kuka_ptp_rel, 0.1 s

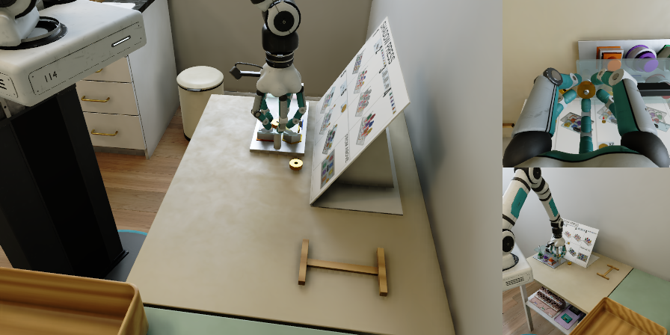R joints -36 41 110 1 29 -20, 460 291 869, 0 1 -100, 56 83 1, 36, tips 0 -25 146, 24 -8 146, 15 21 147, -16 21 147, -25 -8 146. Torso joints 745. Base. Camera 834 -488 1418, -39 68 -62, 87 49 -1

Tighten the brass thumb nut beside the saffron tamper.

PTP_REL {A1 0.09, A2 0.05, A3 -0.05, A4 0.28, A5 0.06, A6 -11.17}
GRIP(36.2)
